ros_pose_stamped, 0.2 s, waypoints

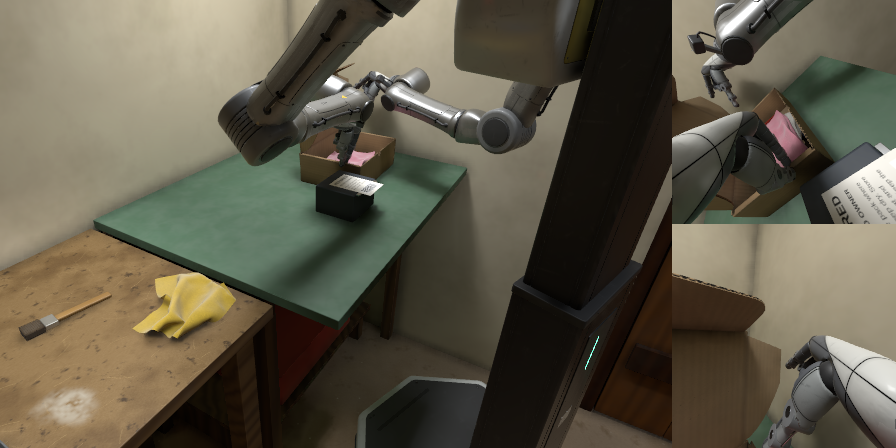R 734 -277 981, 67 24 -71, 70 -53 48, 72, tips 9 -10 133, 17 108 136, 6 47 80, -11 44 72. L 535 -45 893, 14 5 -99, -37 93 -1, 0, tips 17 -41 134, 18 -59 135, 7 -48 71, -11 -46 63. Base. Camera -305 725 1350, 65 -58 -50, -65 -76 3
right_pose: {position: {x: 0.7345, y: -0.2768, z: 0.9808}, orientation: {x: 0.791, y: 0.478, z: 0.375, w: 0.076}}
right_gripper: {position: 0.0716}
right_thumb: {thumb_x: 0.0087, thumb_y: -0.0103, thumb_z: 0.1329}
right_index: {index_x: 0.0165, index_y: 0.1078, index_z: 0.1356}
right_middle: {middle_x: 0.0063, middle_y: 0.0470, middle_z: 0.0801}
right_ring: {ring_x: -0.0106, ring_y: 0.0435, ring_z: 0.0716}
left_pose: {position: {x: 0.5353, y: -0.0453, z: 0.8928}, orientation: {x: -0.186, y: 0.980, z: 0.010, w: 0.072}}
left_gripper: {position: 0.0000}
left_thumb: {thumb_x: 0.0170, thumb_y: -0.0412, thumb_z: 0.1341}
left_index: {index_x: 0.0182, index_y: -0.0595, index_z: 0.1350}
left_middle: {middle_x: 0.0070, middle_y: -0.0476, middle_z: 0.0713}
left_ring: {ring_x: -0.0108, ring_y: -0.0457, ring_z: 0.0635}
base: {forward: 0.0000, left: 0.0000, turn_left: 0.000}

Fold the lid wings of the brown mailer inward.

right_pose: {position: {x: 0.7394, y: -0.2750, z: 0.9784}, orientation: {x: 0.791, y: 0.478, z: 0.375, w: 0.077}}
right_gripper: {position: 0.0721}
right_thumb: {thumb_x: 0.0089, thumb_y: -0.0096, thumb_z: 0.1335}
right_index: {index_x: 0.0170, index_y: 0.1125, index_z: 0.1343}
right_middle: {middle_x: 0.0062, middle_y: 0.0468, middle_z: 0.0798}
right_ring: {ring_x: -0.0105, ring_y: 0.0430, ring_z: 0.0718}
left_pose: {position: {x: 0.5344, y: -0.0450, z: 0.8894}, orientation: {x: -0.185, y: 0.980, z: 0.011, w: 0.071}}
left_thumb: {thumb_x: 0.0230, thumb_y: -0.0639, thumb_z: 0.1249}
left_index: {index_x: 0.0215, index_y: -0.0371, index_z: 0.1248}
left_middle: {middle_x: 0.0069, middle_y: -0.0476, middle_z: 0.0714}
left_ring: {ring_x: -0.0108, ring_y: -0.0457, ring_z: 0.0634}
